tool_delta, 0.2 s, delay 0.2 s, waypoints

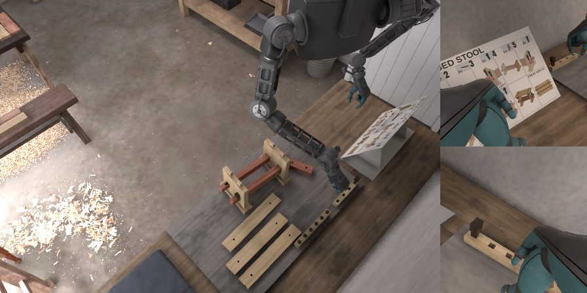R 465 1454 741, -3 98 17, 68 15 -72, 22, tips 15 21 124, 15 72 125, 7 44 74, -10 40 66. L 615 1361 1166, -22 96 -17, -58 1 81, 22, tips 16 -21 124, 15 -72 125, 7 -43 74, -10 -40 66. Base. Camera 2323, -5 83 56, 100 6 0

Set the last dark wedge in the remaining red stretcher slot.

R553523490492498500499t500500500i499500500m500500500r500500500 L500500500500500500500
